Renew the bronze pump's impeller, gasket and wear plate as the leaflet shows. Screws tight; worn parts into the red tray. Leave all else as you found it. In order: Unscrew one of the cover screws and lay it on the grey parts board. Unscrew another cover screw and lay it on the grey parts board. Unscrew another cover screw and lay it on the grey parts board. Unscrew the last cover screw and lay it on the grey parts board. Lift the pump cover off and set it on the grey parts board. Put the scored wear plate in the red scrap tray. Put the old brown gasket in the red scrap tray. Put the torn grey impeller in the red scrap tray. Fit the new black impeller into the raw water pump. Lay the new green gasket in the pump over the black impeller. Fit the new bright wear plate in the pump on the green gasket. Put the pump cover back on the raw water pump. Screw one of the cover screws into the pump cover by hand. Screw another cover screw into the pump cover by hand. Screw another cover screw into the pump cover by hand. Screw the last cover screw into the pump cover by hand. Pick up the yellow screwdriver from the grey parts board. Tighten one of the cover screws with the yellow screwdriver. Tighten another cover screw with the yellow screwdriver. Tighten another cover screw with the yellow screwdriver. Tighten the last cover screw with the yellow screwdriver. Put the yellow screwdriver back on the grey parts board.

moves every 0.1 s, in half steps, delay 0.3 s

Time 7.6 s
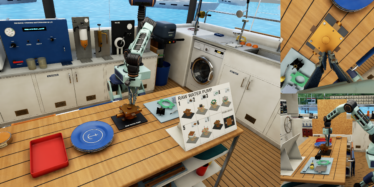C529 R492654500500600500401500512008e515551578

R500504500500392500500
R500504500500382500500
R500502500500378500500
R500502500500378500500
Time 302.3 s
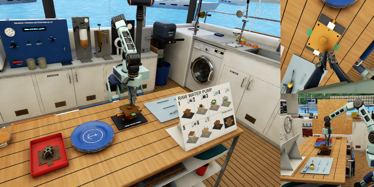C529 R492655500500600500413500550008e467547576

R500510500500622500500
R500510500500622500500
R500510500500624498500
R500510500502624500500
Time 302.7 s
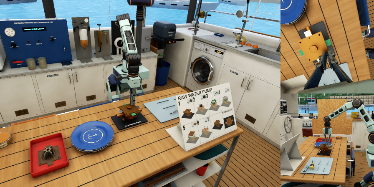C529 R492655500500600500483500599008e474545577

R500510502502622500500
R500510502500622500500
R500510502500622500500
R500510502502622500500
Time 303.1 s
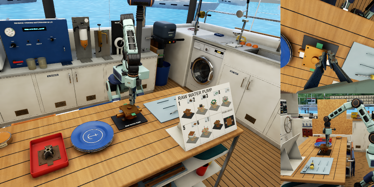C529 R492654500500600500566500575008e480545577

R500510502502622498500
R502510502500622498500
R502510502500622500500
R502510502502622500500e520504499
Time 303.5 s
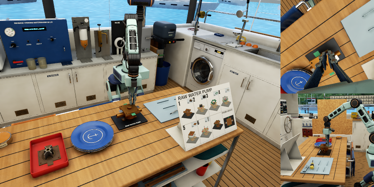C529 R492654500500600500600500495008e486544578

R502510502502622498500
R502510502500624498500
R502512502500622500500
R504512502502622500500
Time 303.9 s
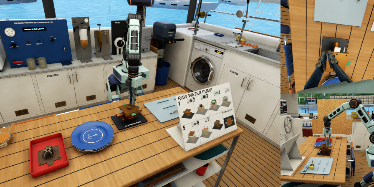C529 R492654500500600500559500419008e491545578

R504512502502622498500
R504512502500622500500
R504512502500622500500
R504512502500622500500
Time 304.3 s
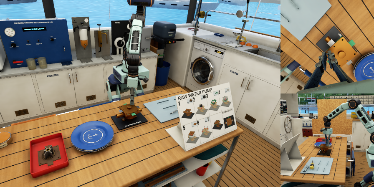C529 R491654500500600500475500403008e497545578

R502512500500622500500
R502512500500624500500
R502512500500614498500
R502512500500566500500
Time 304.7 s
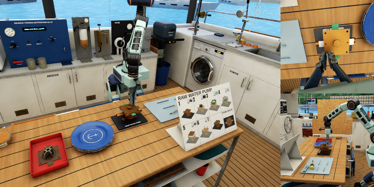C529 R492654500500600500409500458008e503547579

R502512500502524500500
hold
hold
R502512500500502500505
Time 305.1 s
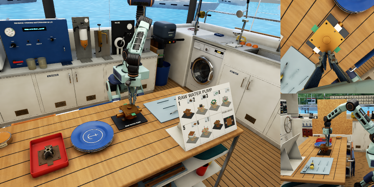C529 R492654500500600500400500508008e508548578

hold
hold
hold
R502512500500490500500
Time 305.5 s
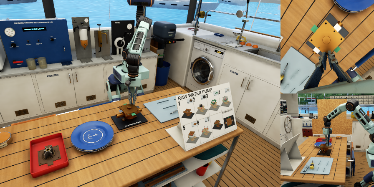C529 R492654500500600500400500509012e508548579

R502510500500448500500
R500508500502406500500
R500506500502384500500
R502504500500380500500
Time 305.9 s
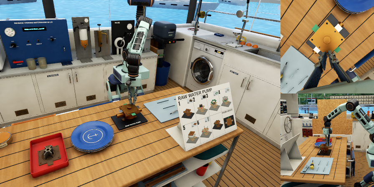C529 R492654500500600499400500493012e507547579

R504504498500380498500
R504504498500380500500
R502504498500382500500
R504504500500380500500
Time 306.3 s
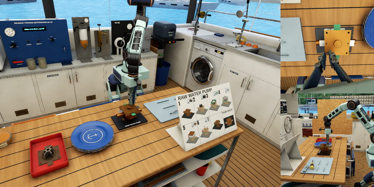C529 R492654500500600500442500419013e500546579

R502504500500382500500
R502504502500382500500
R498504500502380500500
R498504500502382500500
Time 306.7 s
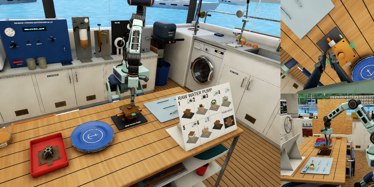C529 R492654500500600499526500403013e494545579

R498504500500382500500
R500504498500380500500
R500504496500380500500
R500504496500382500500
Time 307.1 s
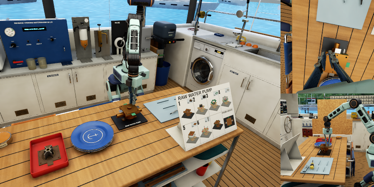C529 R492654500500600500591500459013e489544578

R500504498500380500500
R500504498500380500500
R500504500500380500500
R502504500500380500500
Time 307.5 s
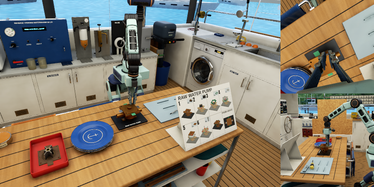C529 R492654500499600500589500545013e484544578

R502502500500382500500
R500502500500380500500
R498502500500380500500
R500502500500382500500
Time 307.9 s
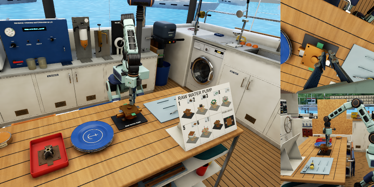C529 R492654500500600500521500598013e478545577

R502502500500382500500
R500502500500382500500
R500504500500382500500e463512492
R498506498500382500500
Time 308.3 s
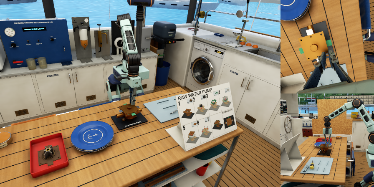C529 R492654500500600500437500578013e472546577

R498508498500382500500
R500510498500394500500e461516490
R500510498500436500500e471514492
R500510498500478500500
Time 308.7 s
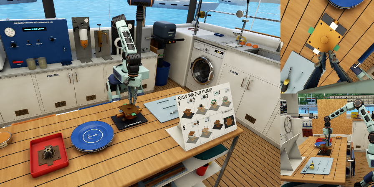C529 R492654500500600500400500500013e465548575

hold
R502510498500500498500
hold
hold
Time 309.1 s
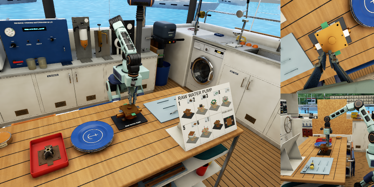C529 R492655500499600500404499471013e462550574

R502510496500502498494
R502510496500502498494
R502510498500502498490
hold
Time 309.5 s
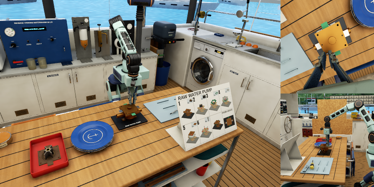C529 R492655500500600500404500471010e461550574

hold
hold
R502508498500512500500
R502510498500554500500
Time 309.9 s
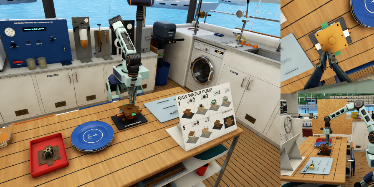C529 R492655500500600500404500471008e461550574

R502510498500598498500
R502510498500620498500
R500510498500622500500
R500510498500624500500
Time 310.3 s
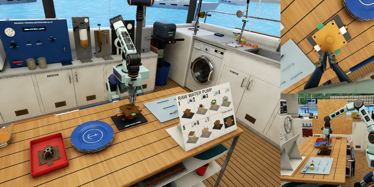C529 R492655500500600500400500508008e464548575

R500510498500622500500
R500510500500622498500
R500510500500622498500
R500510500502622500500
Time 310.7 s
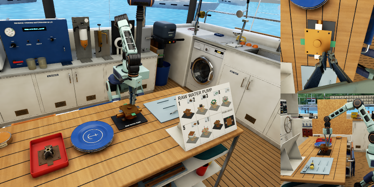C529 R492655500500600500443500582007e472546576

R500510500502622500500
R500510500502622500500
R500510502502622500500
R500510502500622500500
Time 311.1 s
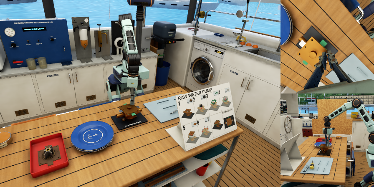C529 R492654500500600500528500596007e478545577

R500510502500622500500
R500510502502624500500
R500510504502622498500
R500510504502620498500
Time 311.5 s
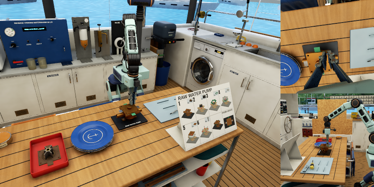C529 R492654500500600499592501539008e484544578

R502510504502622498500
R502510504502624498500e522502499
R502510504502622500500e522502499
R502510504502624498500
